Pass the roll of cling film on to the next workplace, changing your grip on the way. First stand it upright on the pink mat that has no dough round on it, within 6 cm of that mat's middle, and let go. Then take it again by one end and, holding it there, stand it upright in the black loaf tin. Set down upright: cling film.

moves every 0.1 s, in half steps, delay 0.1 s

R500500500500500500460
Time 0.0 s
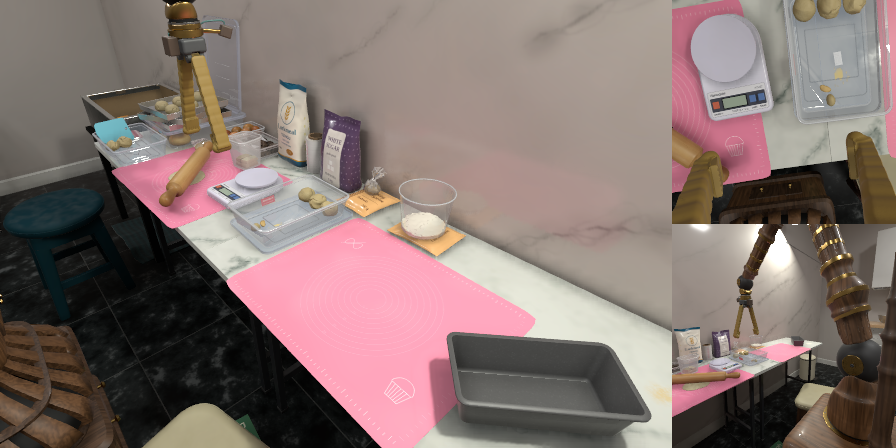C533 R417588478500600500565500424140

R507502510502500499460
R519504526502500496460
R532506548505500494500
R545508566509500491460
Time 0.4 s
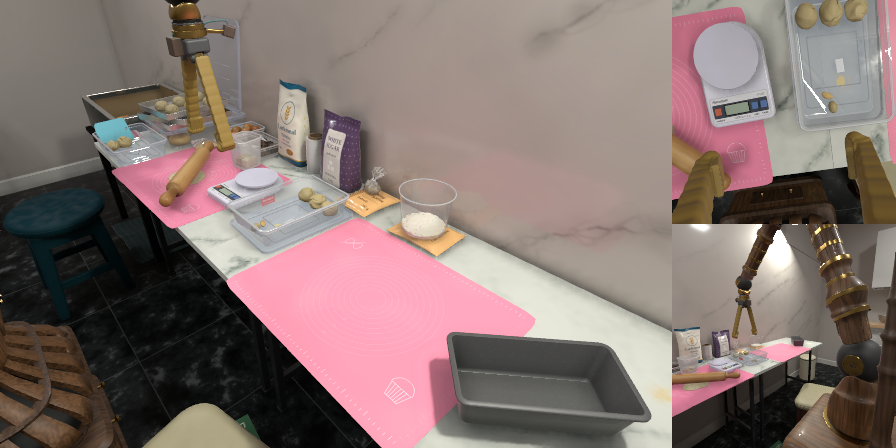C533 R421589484502600502565500424130

R555510581509500489460
R560514587509500489460
R562512591511502487460
R561512592512502486460
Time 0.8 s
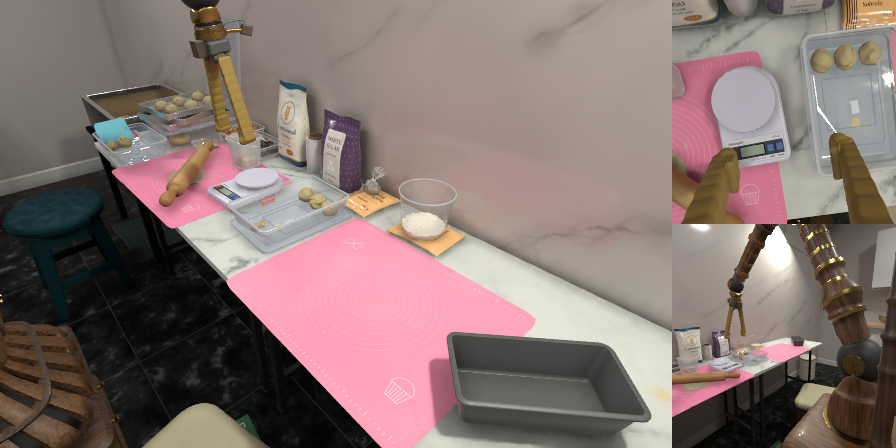C533 R433591502510599507564499423100

R561512592512500486460
R564512592512500486460
R564512592512500486460
R562512591512500486460
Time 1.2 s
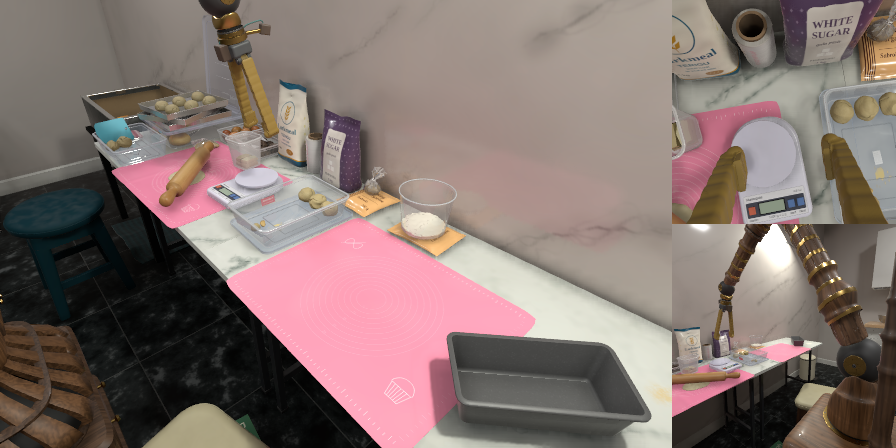C533 R445594520517598513564499423083

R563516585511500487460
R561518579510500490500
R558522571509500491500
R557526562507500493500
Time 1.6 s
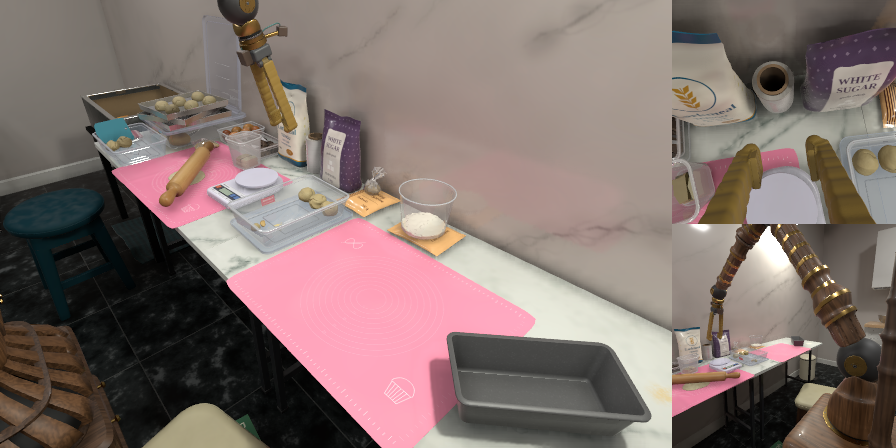C533 R459598539524595520564500423043

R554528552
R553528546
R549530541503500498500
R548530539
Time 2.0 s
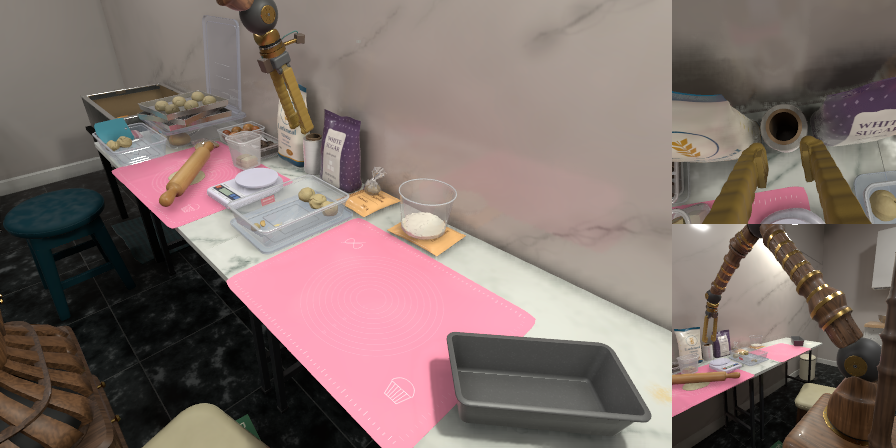C533 R471604550525594521564500423038

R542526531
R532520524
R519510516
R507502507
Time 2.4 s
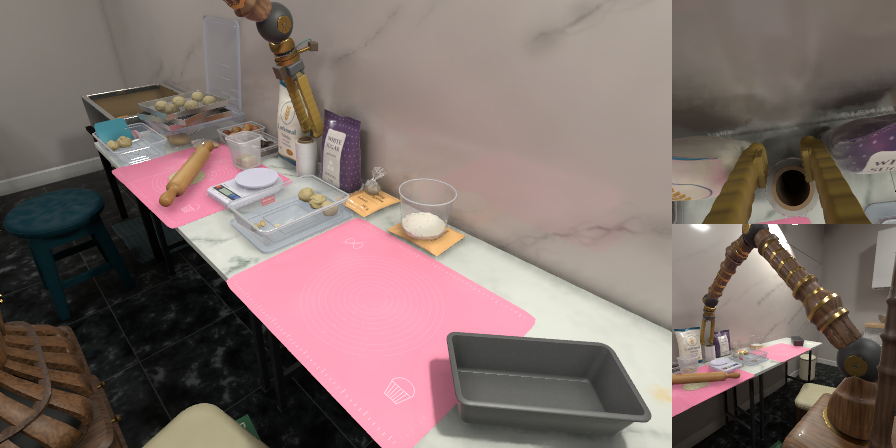C533 R477609555525594521564500423038

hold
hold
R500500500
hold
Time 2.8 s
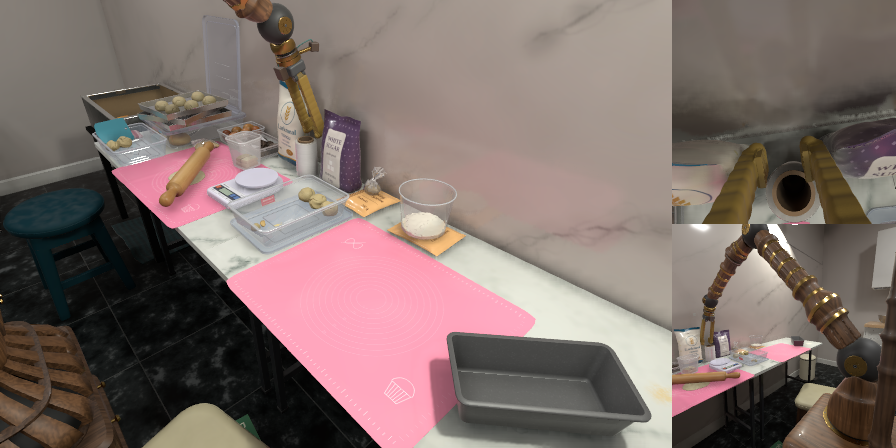C533 R478609556526594522564500423038

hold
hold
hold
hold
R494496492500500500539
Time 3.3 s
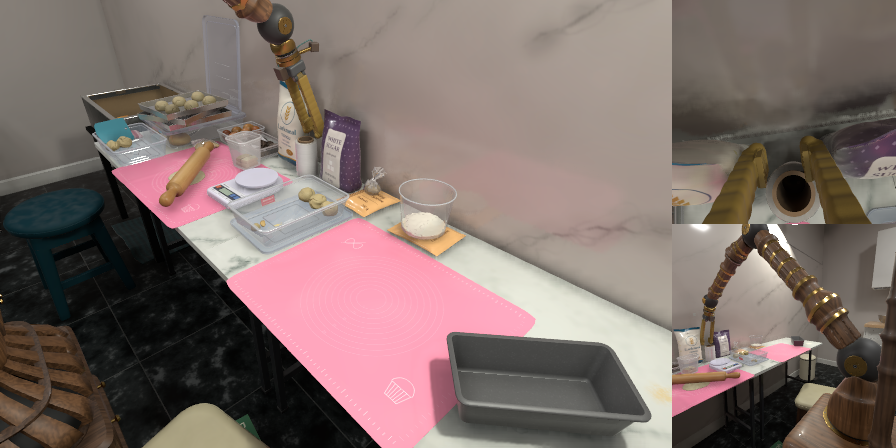C533 R478609556526594522564500423038

R487496485
R479496478
R473498473
R476500473
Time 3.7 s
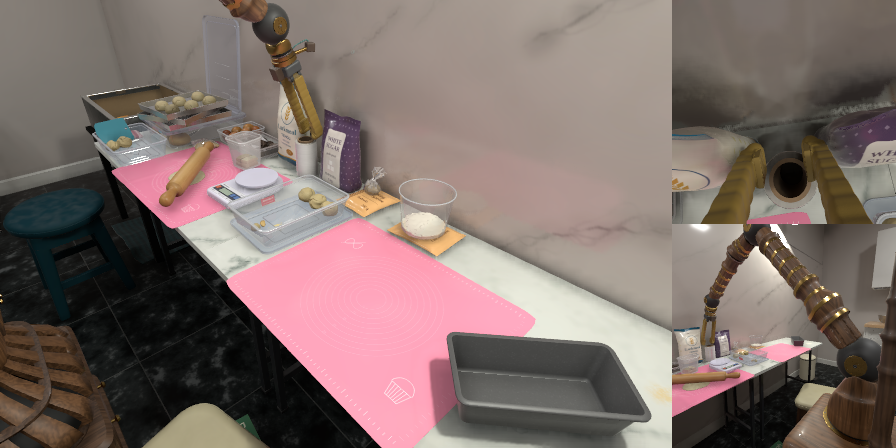C533 R474608551526594522564500423050

R479506478
R487512485
R493518493
R496526498
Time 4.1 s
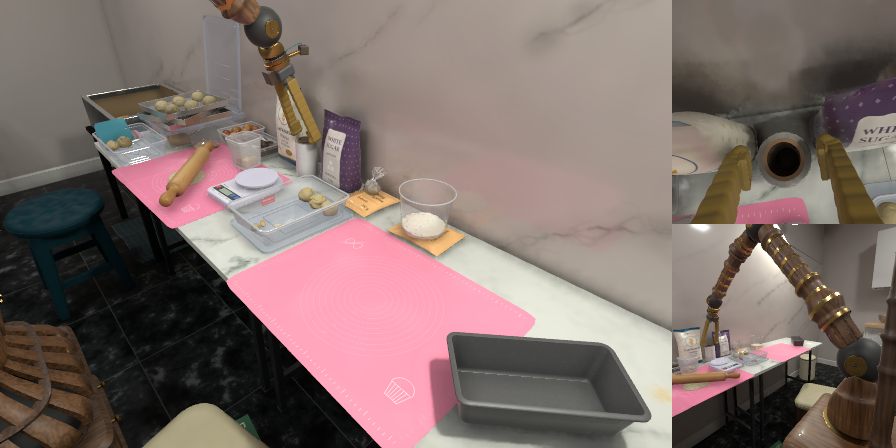C533 R471611548526594522564500423077

R497530500
R500532500
R500532500
R500526500
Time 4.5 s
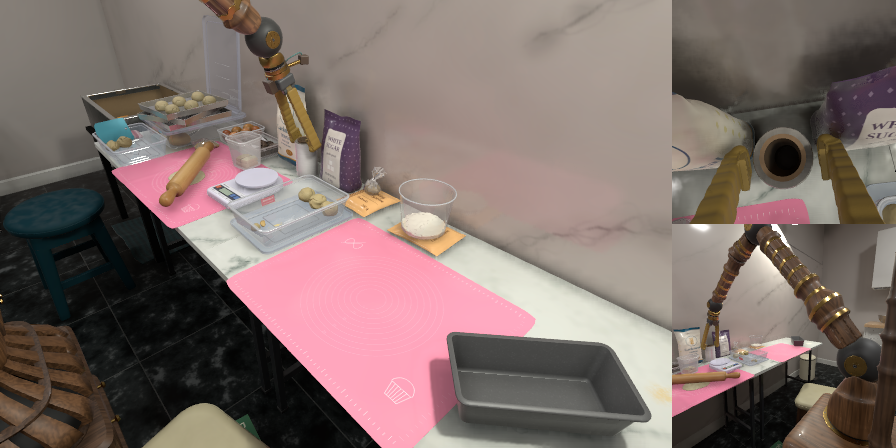C533 R471617548526594522564500423077

R500520500
hold
hold
R500504500
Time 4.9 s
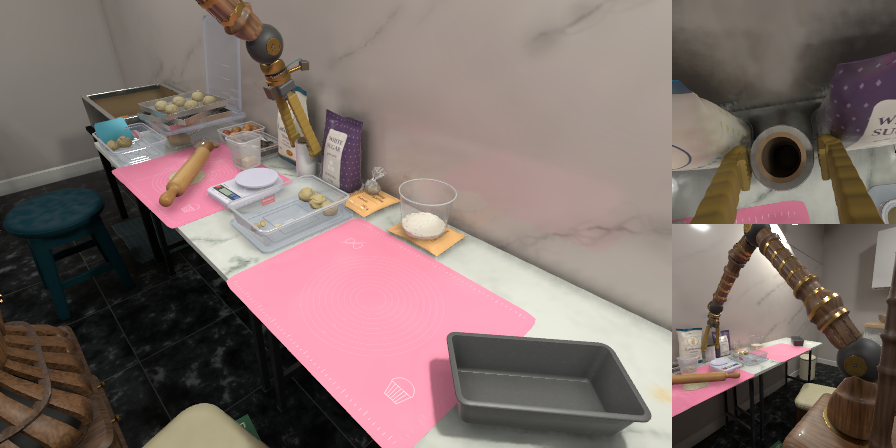C533 R471619548526594523564501423077

hold
hold
hold
hold
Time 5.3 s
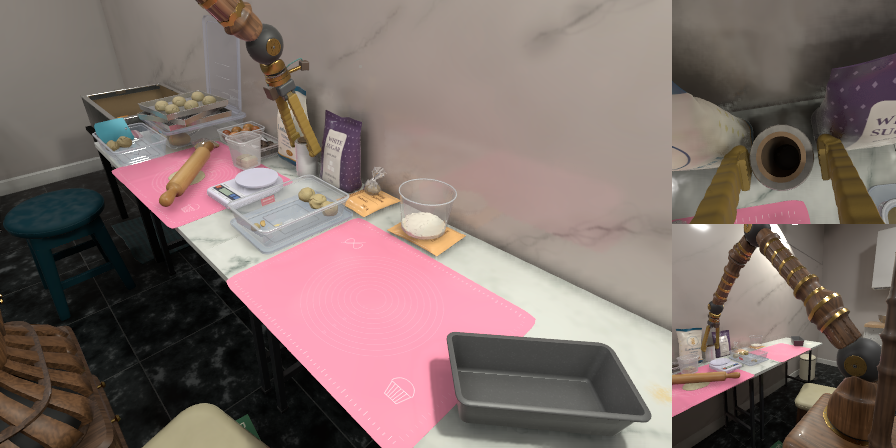C533 R471619547526594523564501423077

hold
hold
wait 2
R501504502496500498485
hold
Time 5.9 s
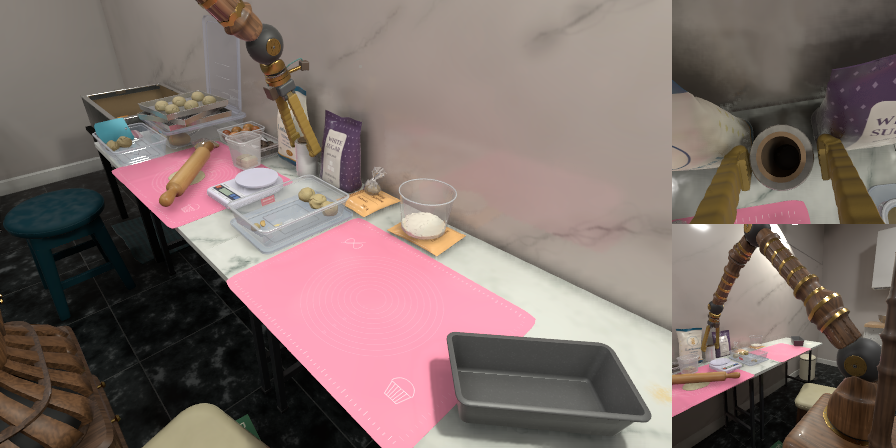C533 R471619547526594523564501423077

hold
R500504500
hold
hold
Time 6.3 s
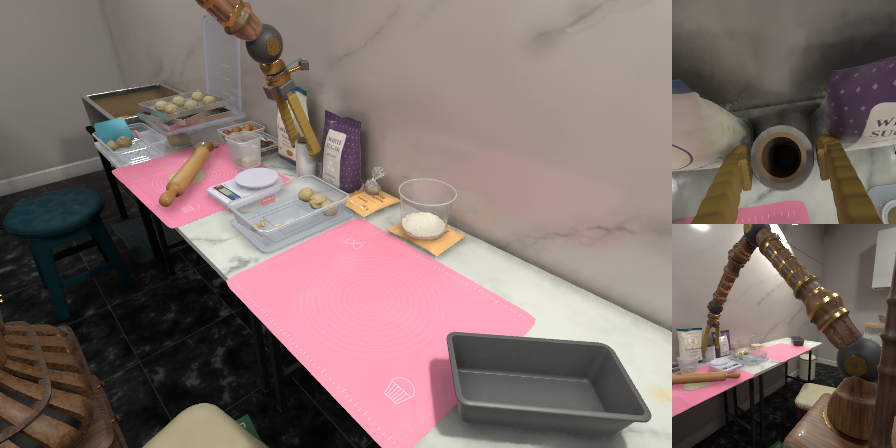C533 R471619548526594523564501423071

hold
hold
R500504500497502500494
R498492497
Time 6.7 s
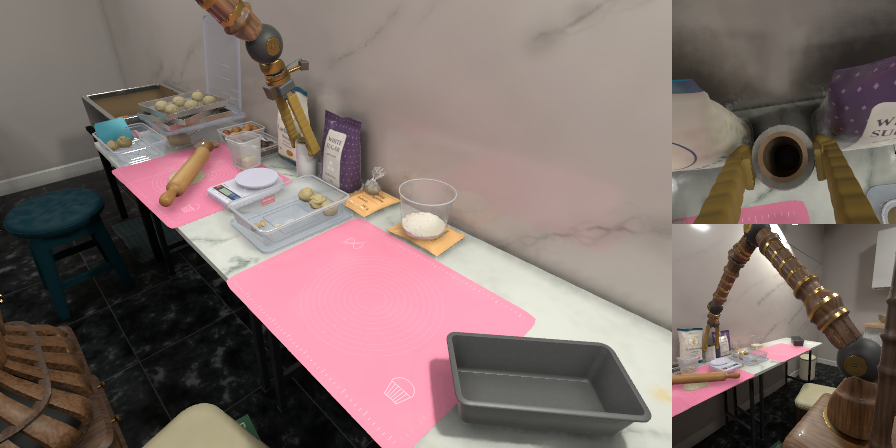C533 R471619548526594523564501423067

R494476495
R489460491499500498500
R481452484
R467448472
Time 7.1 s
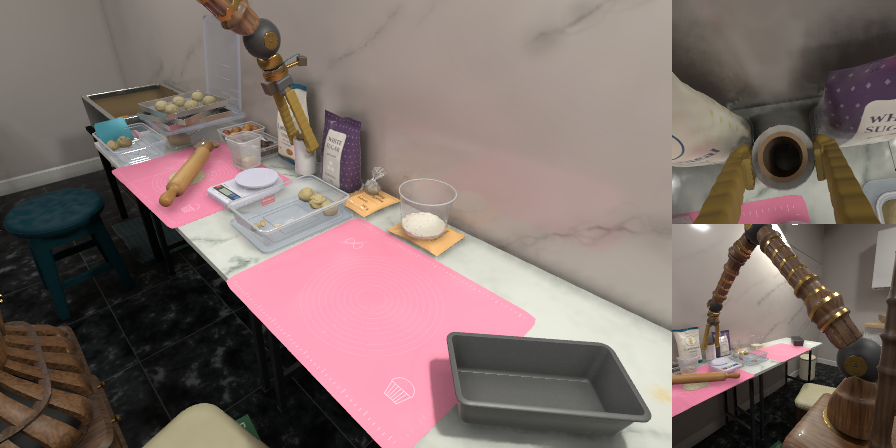C533 R469614546527594522564500423066

R452452461
R443454455
R442458450
R450460440
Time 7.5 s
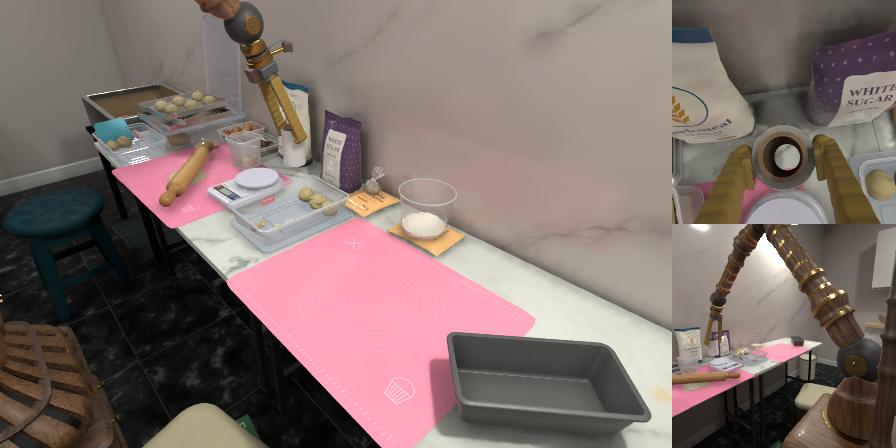C533 R458604537527594522564500423066

R460462430
R483470418
R510480407
R529490400
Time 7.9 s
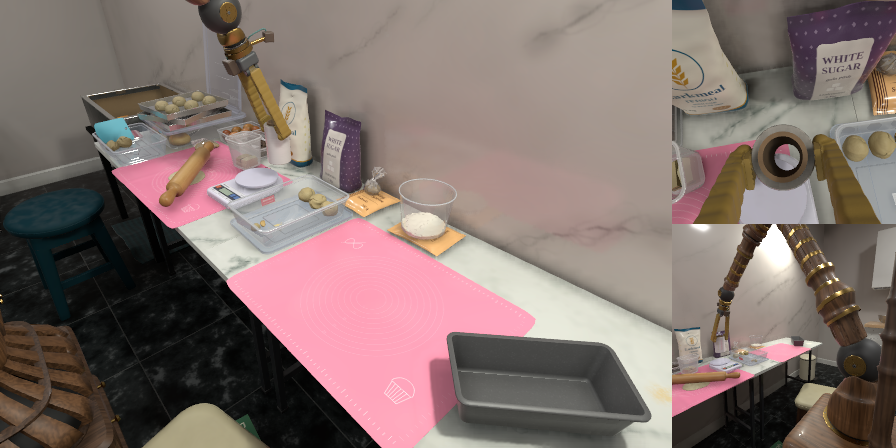C533 R452598521527594522564500423066

R541494402498500501500
R546500403
R548500402
R548498402
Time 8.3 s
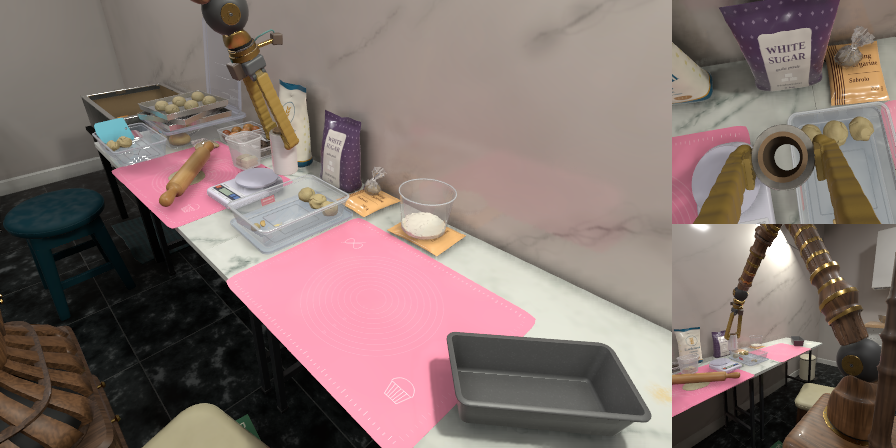C533 R461597500526594523564501423066

R546498403
R546498403
R545498401
R547498400
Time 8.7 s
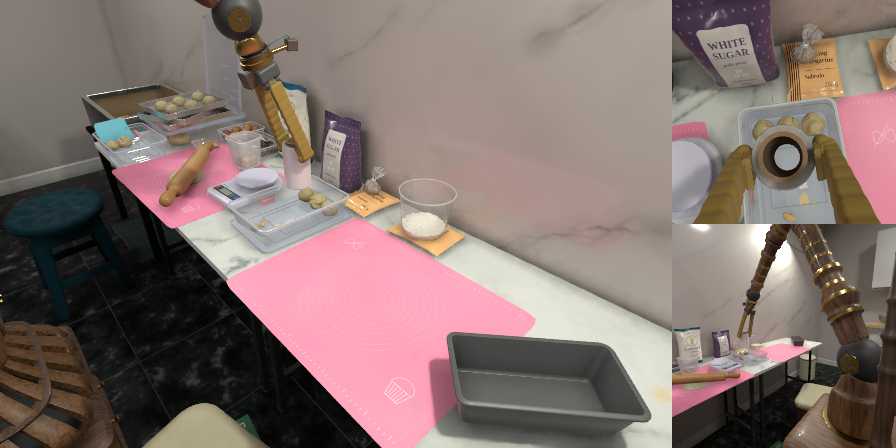C533 R470597482526594523564501423066

R548498402
R546500403
R546500403
R546498403
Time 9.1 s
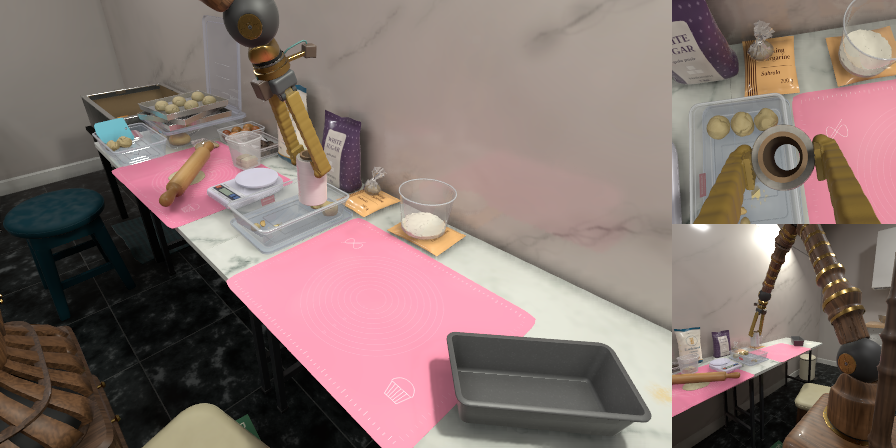C533 R482597458526594523564501423066

R546498403
R546498403
R546498403
R548498402
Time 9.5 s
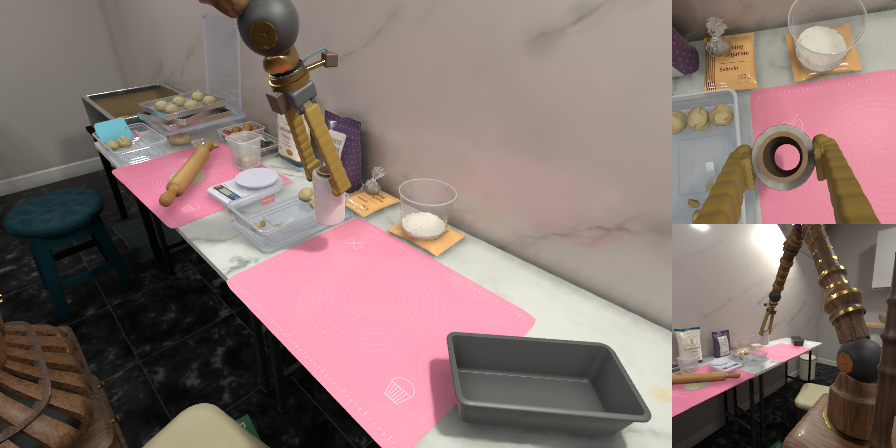C533 R491597440526594523564501423066

R545500401
R546502403
R544508407
R538528419
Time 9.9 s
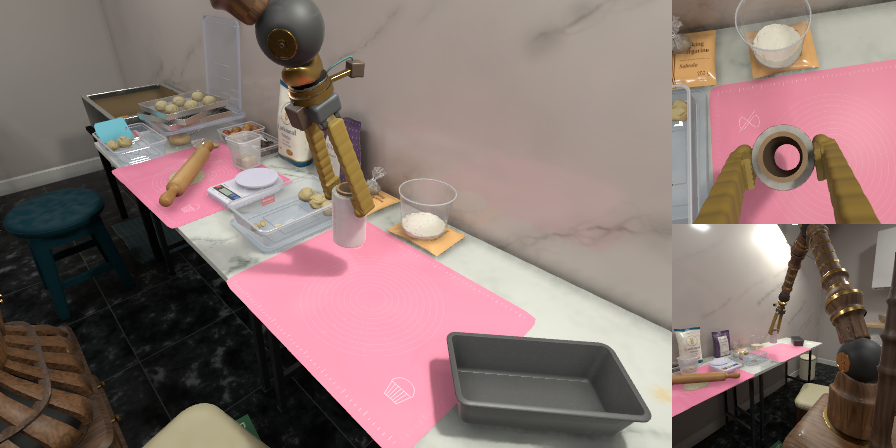C533 R501597419526594523564501423066

R531546433
R523562449
R518568463
R511560475
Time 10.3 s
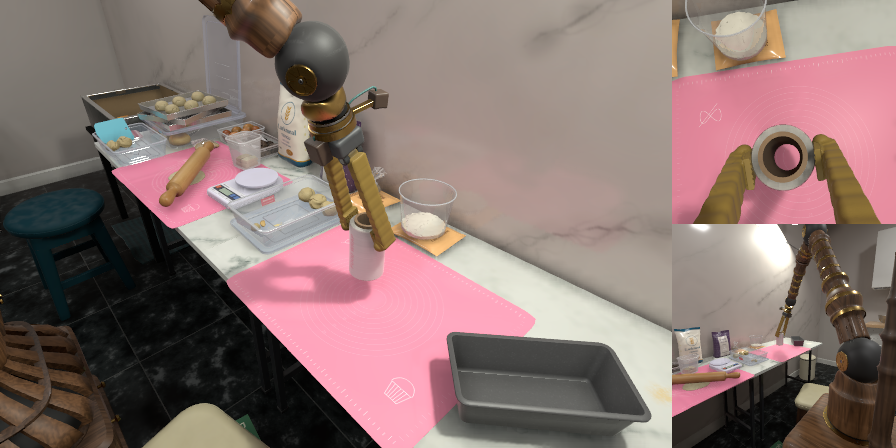C533 R509608403526594522564501423066

R508548484
R503534493
R500522497
R500508500
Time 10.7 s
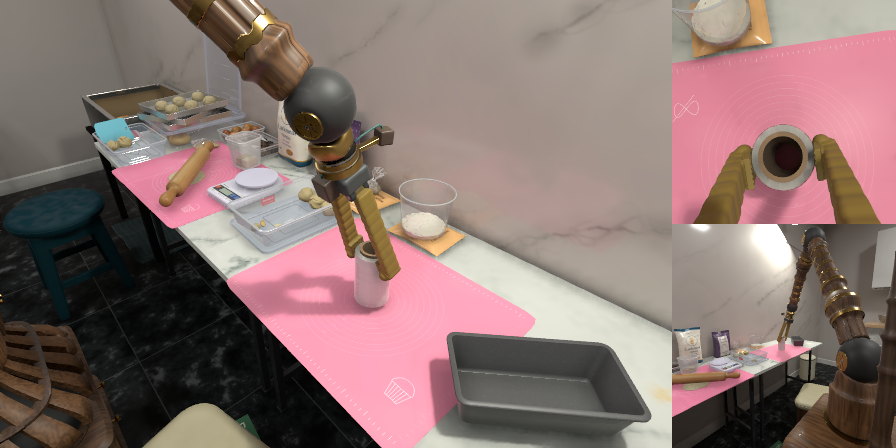C533 R510618400526594522564500423066

hold
R500500500
hold
R500500500500500500527
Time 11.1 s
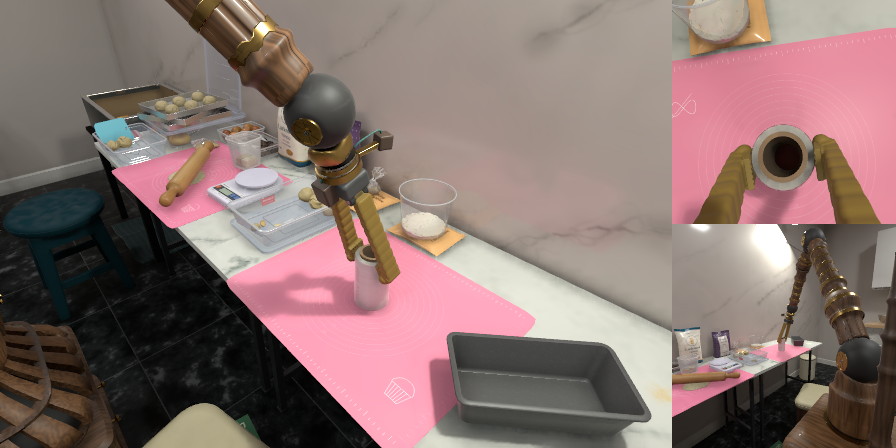C533 R510619400526594522564500423066

hold
hold
hold
hold
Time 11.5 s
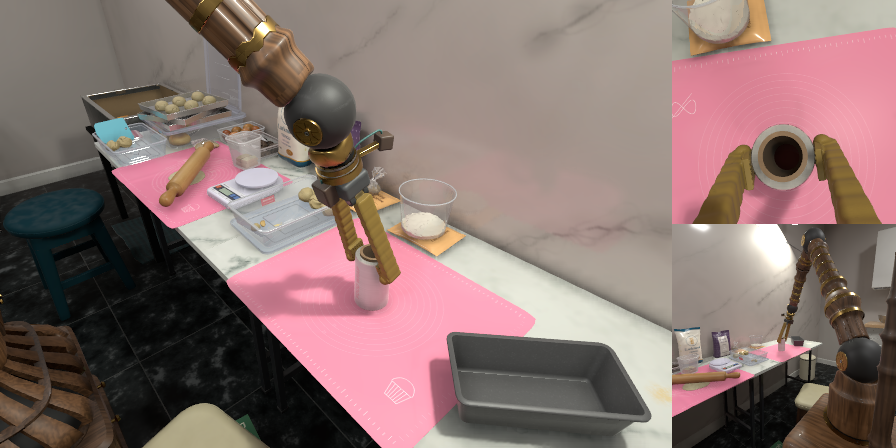C533 R510619400526594522564500423072

hold
hold
hold
hold
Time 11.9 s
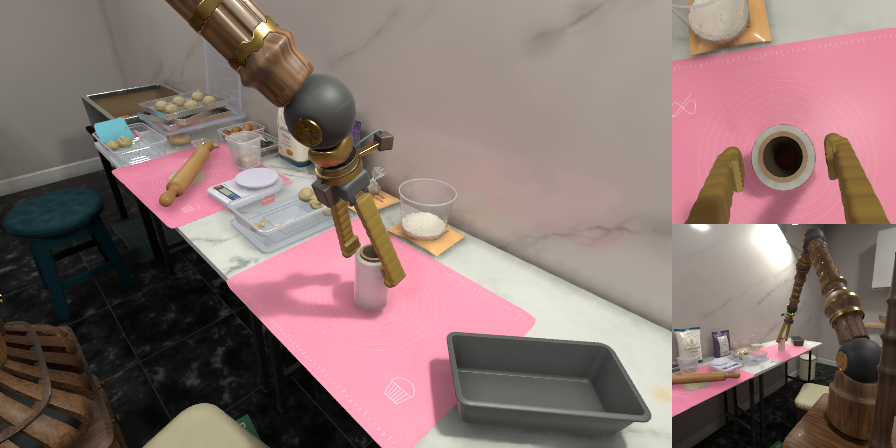C533 R510619400526594522564500423094

R500498500500510503500
R500494500501522504500
R500488500501534509500
R500484500501544512500
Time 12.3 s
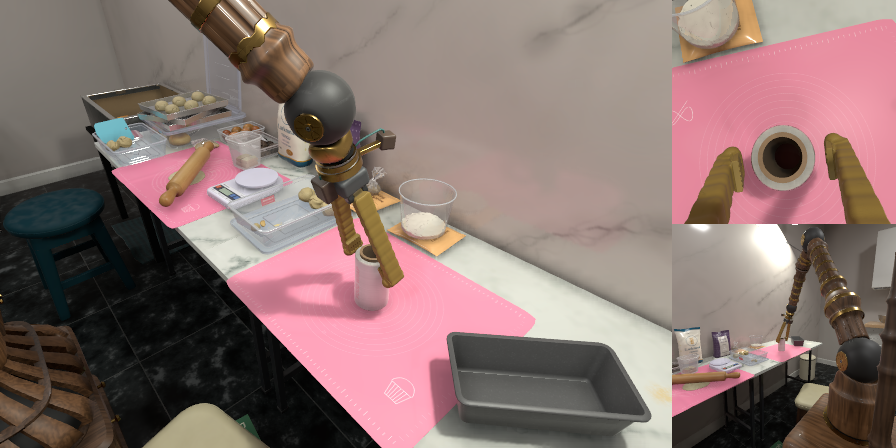C533 R510618400526595519552503414094

R502484499501550512500
R502484499501554512500
R500484500500554514500
R500482500500554514500
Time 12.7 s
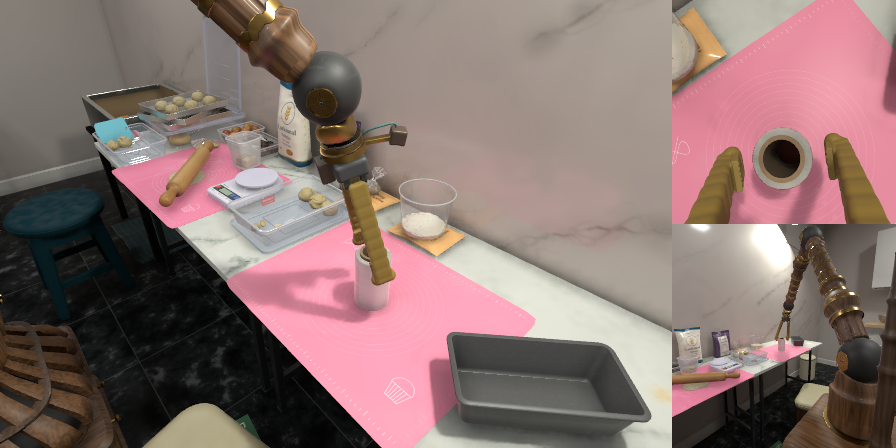C533 R511615400522597510515507401094

R500484500500554514500
R500482500502554513500
R500484500502554513500
R501484502502554513500
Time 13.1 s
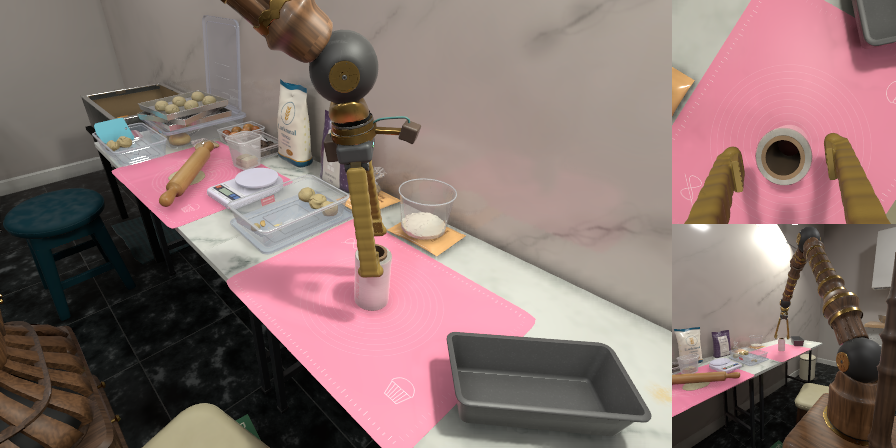C533 R511611400515599503474507404094

R500484500500554514500
R500484500500554514500
R500484500502552513500
R500486500501548512500
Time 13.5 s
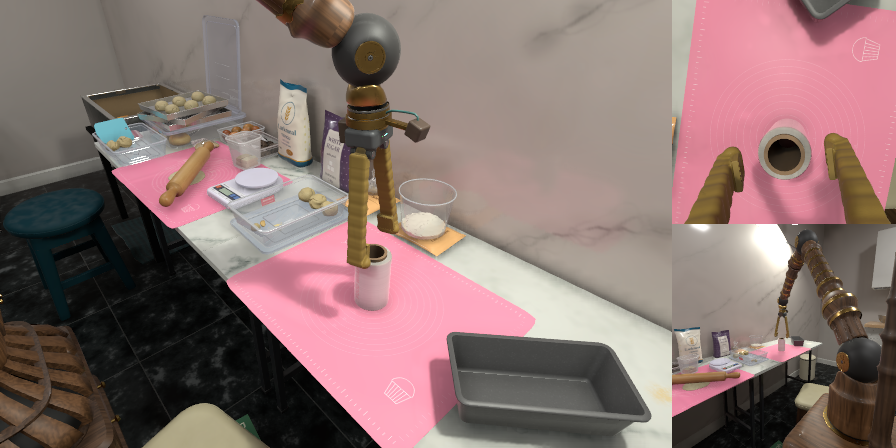C533 R511608400505600500438503421094

R500488500501538509500
R501492502500526507500
R500496500501514504500
hold
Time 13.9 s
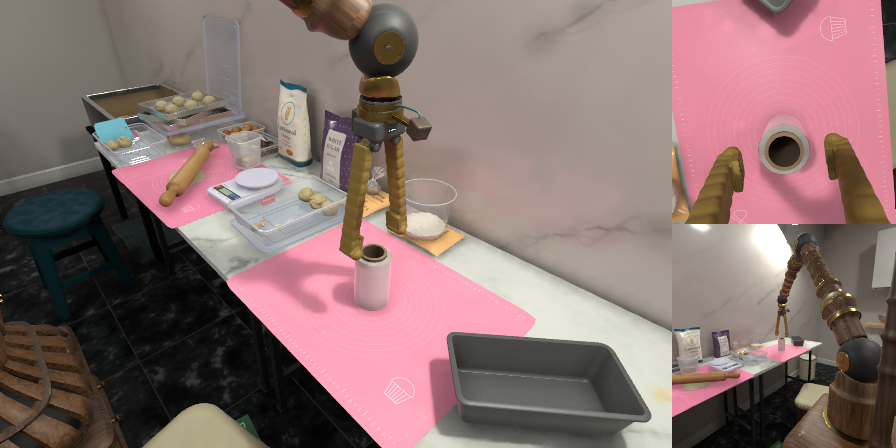C533 R511606400500600500423500436094

hold
hold
R498516501500500500490
R498536501
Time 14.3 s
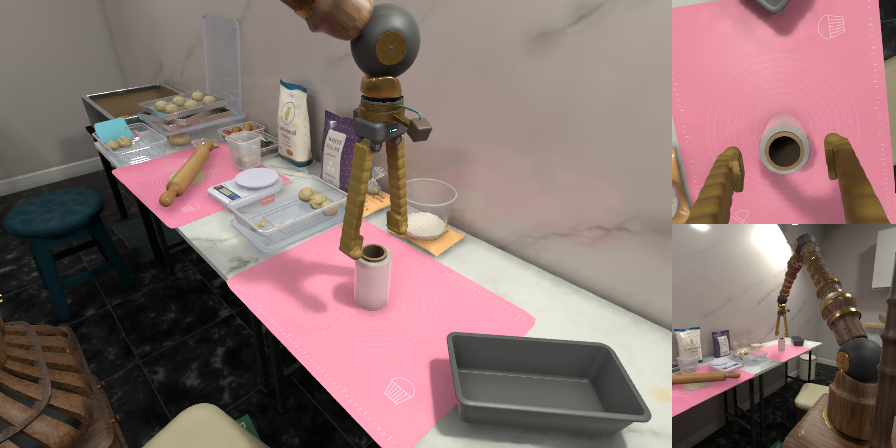C533 R511607400500600500423500436094

R498548501
R498548501
R498544501
R498534501
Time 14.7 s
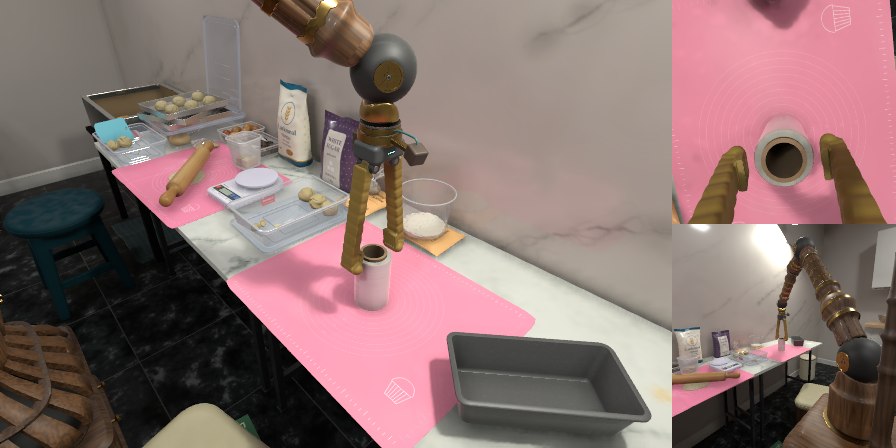C533 R511617400500600500423500436084

R498518501
hold
hold
hold
hold
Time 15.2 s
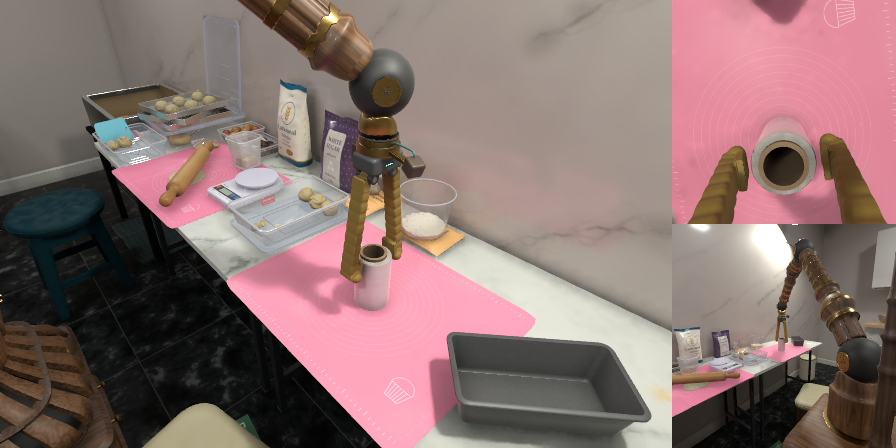C533 R510620400500600500423500436084

R500498500500500500480
hold
hold
hold
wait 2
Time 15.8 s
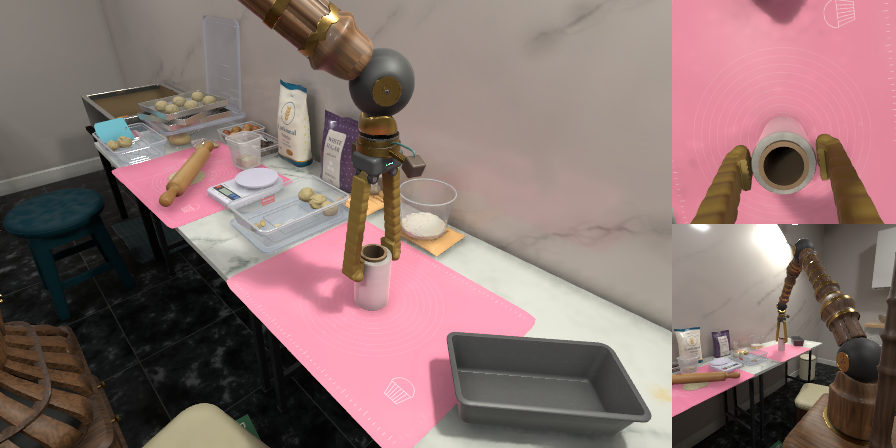C533 R510620400500600500423500436068

hold
hold
R502496499500500500494
R505482497
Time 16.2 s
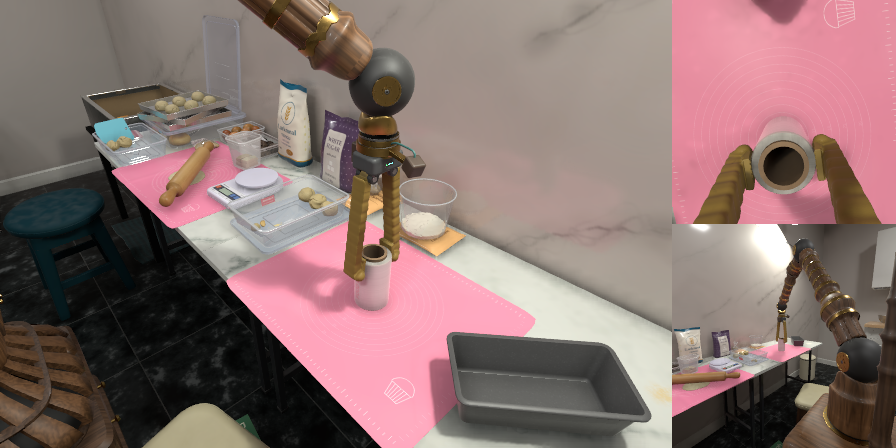C533 R511620400500600500423500436067

R510464490
R516440481
R521426475
R532422465
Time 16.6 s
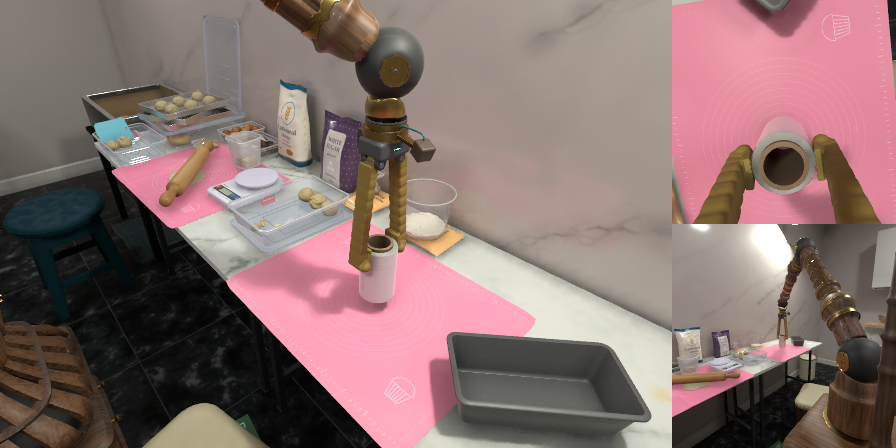C533 R513610397500600500423500436067

R542432455
R554448442
R564466432
R569484428
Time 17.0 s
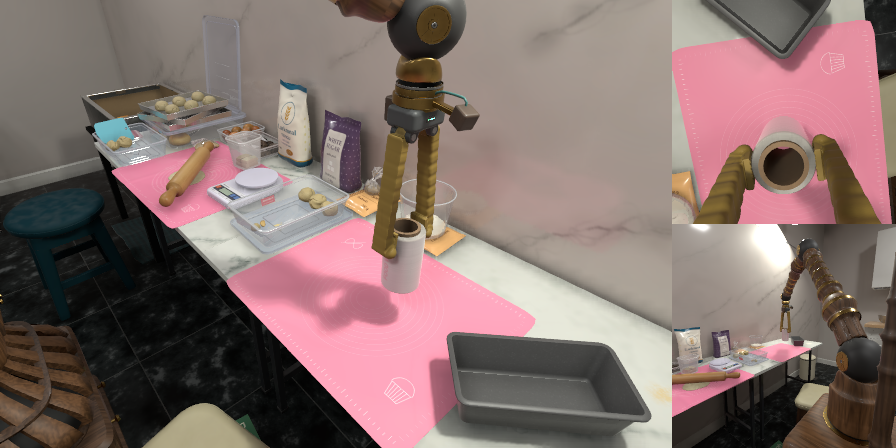C533 R525597385499600501423500436067

R571494424
R571500424
R571502424
R571502424
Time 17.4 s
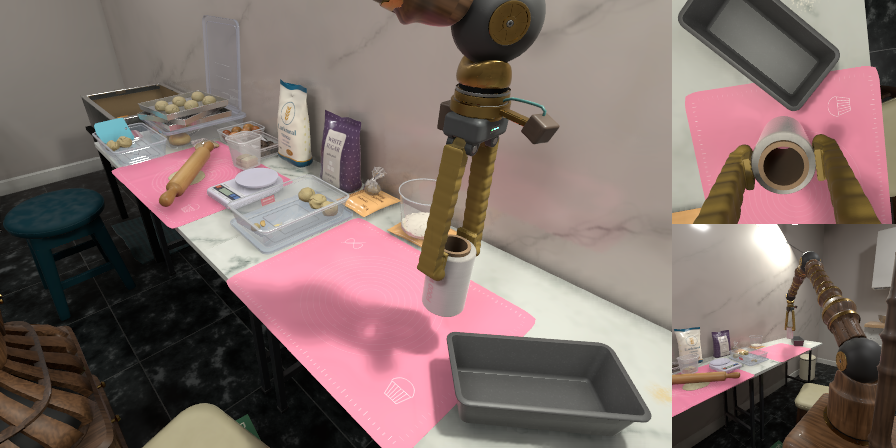C533 R541596369499600501423499436067

R573502423
R573500423
R571502424
R564502432
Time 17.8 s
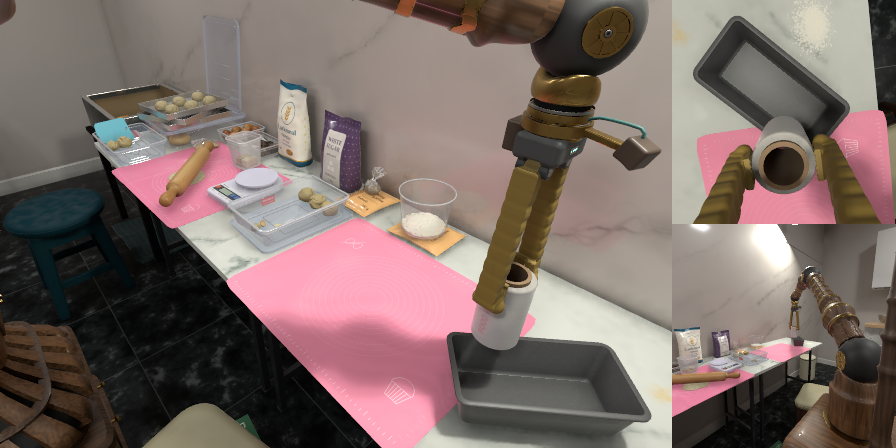C533 R556597352499600501423499436067

R555502443
R540500456
R526500471
R513498488
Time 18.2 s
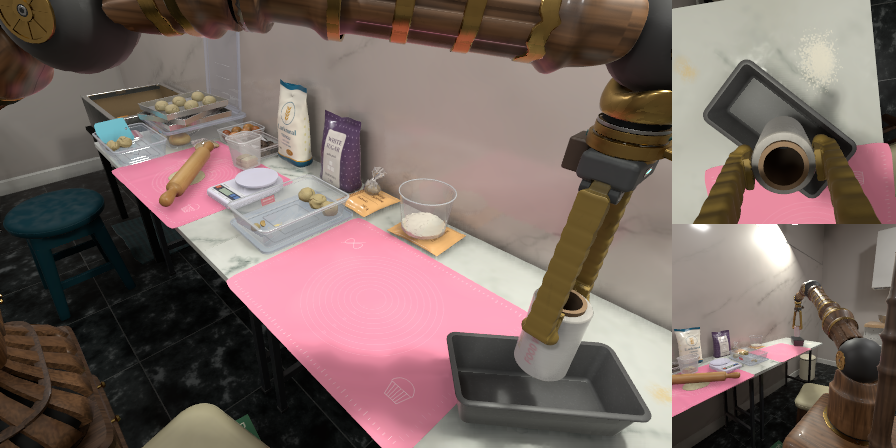C533 R565597343499600500423500436067

hold
hold
hold
R498514504
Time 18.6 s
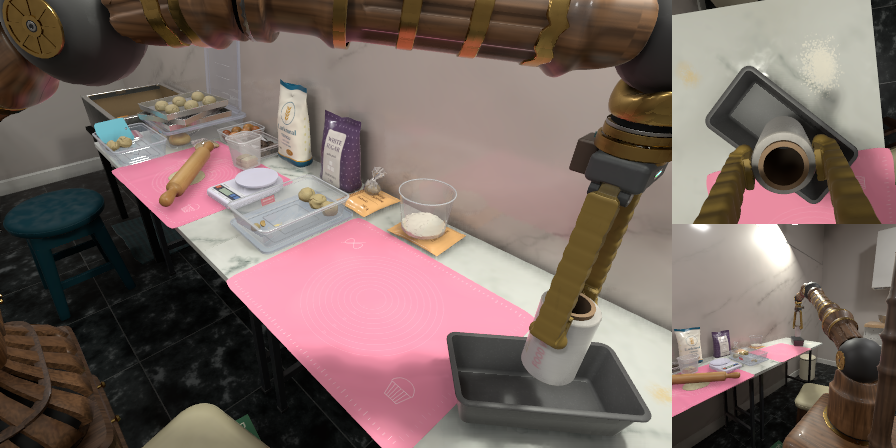C533 R566597342500600500423500436067

R497530507
R497546510
R497552507
R498558504
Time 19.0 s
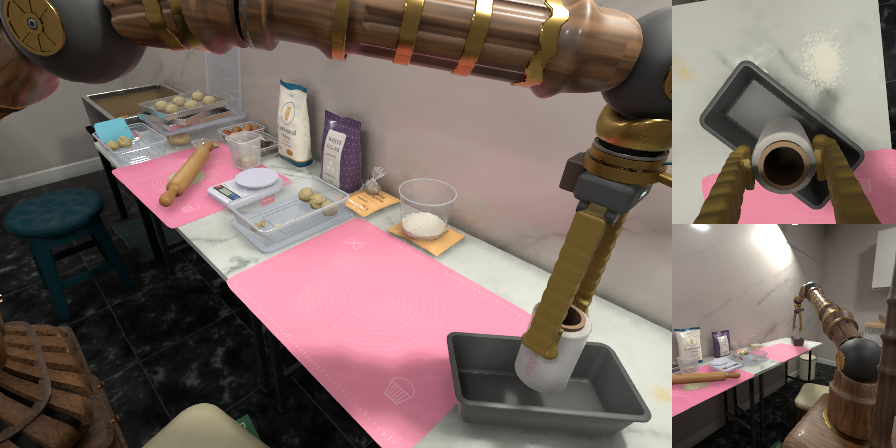C533 R566607344500600500423500436067

R500554503
R500544500
R500534500
R500522500
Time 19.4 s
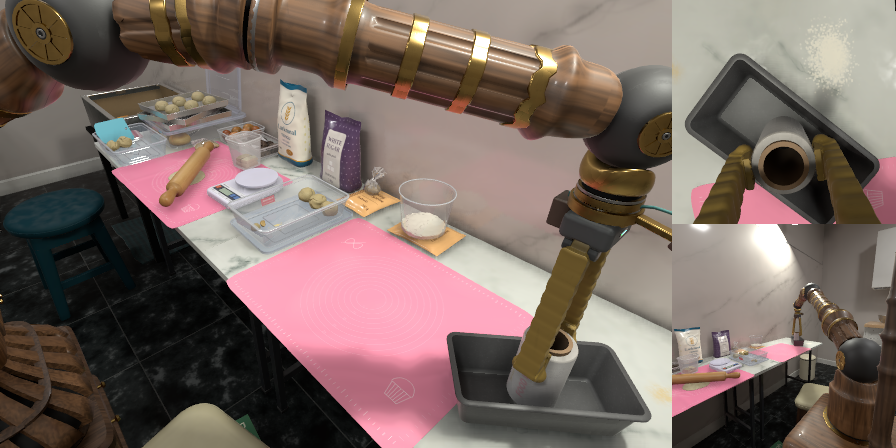C533 R566617344500600500423500436067

R500514500
R500506500
hold
hold
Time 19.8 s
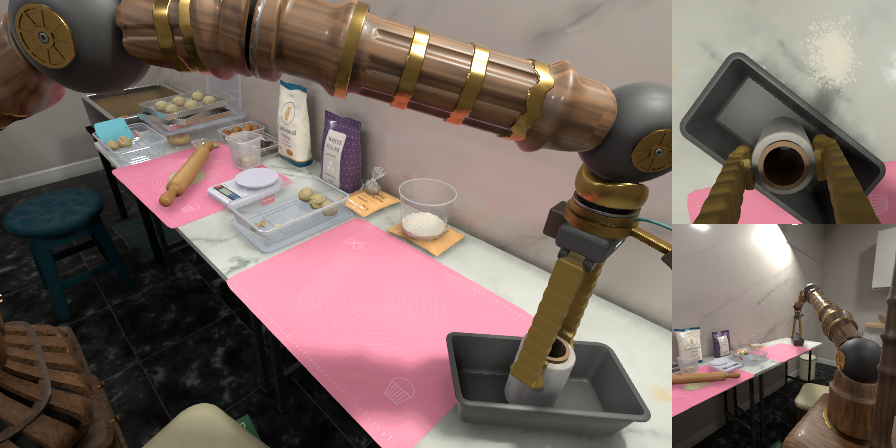C533 R566619344500600500423500436067

R500502500500500500533
hold
hold
hold
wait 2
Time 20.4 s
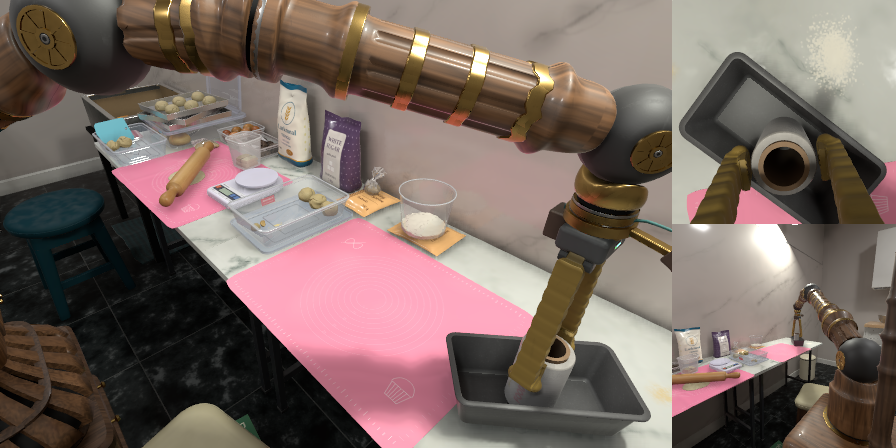C533 R566620344500600500423500436081

hold
hold
R500490500
R500476500
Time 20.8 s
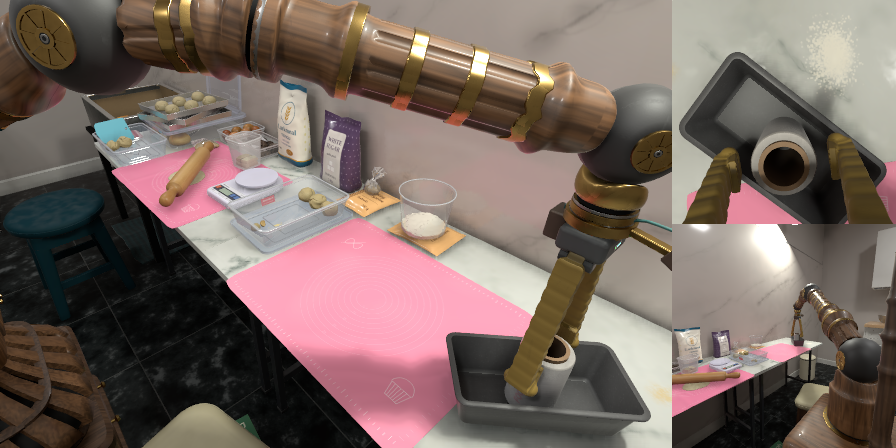C533 R566619344500600500423500436100

R500456500
R500438500
R498424501
R498416501
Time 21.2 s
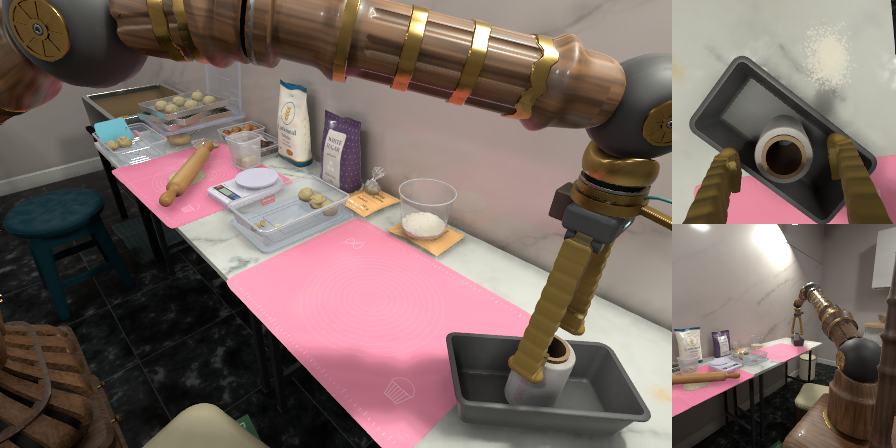C533 R566609344500600500423500436100

R500416500
R500426500
R500444500
R500462500
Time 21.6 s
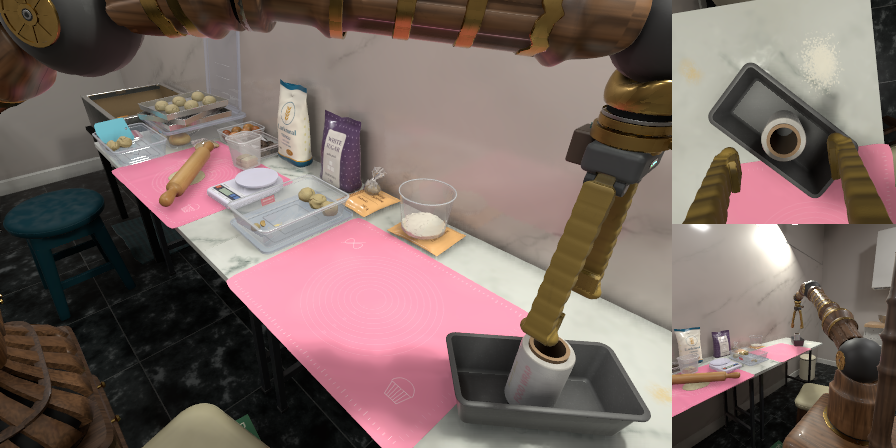C533 R566594344500600500423500436100

R500478500
hold
hold
hold
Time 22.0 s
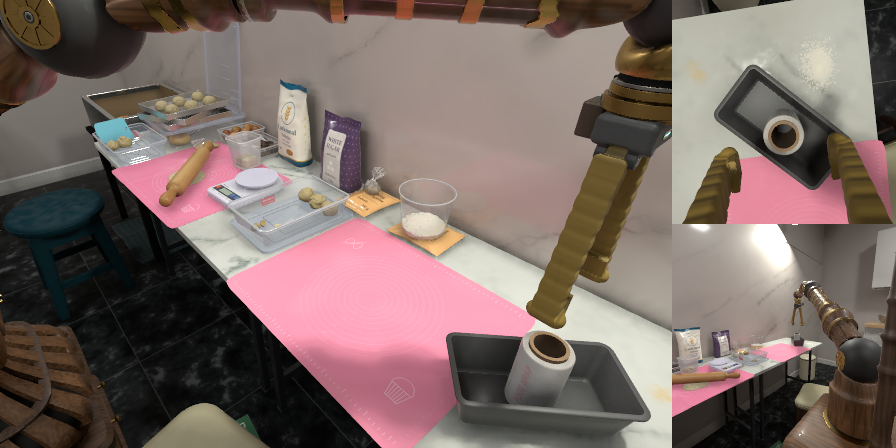C533 R566588344500600500423500436100

R500498500
hold
hold
hold
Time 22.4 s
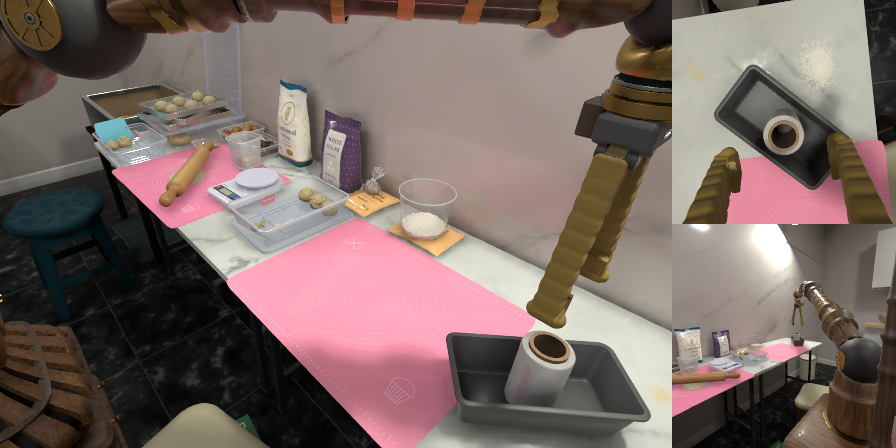C533 R566588344500600500423500436100

hold
hold
hold
hold
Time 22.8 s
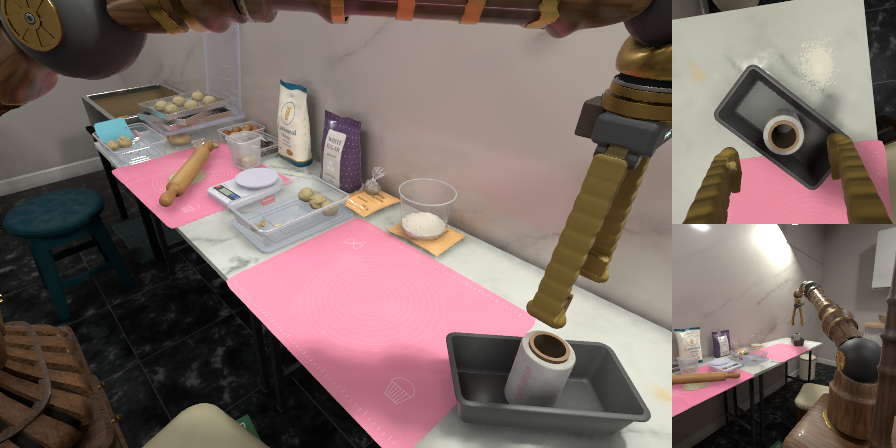C533 R566588344500600500423500436100

done
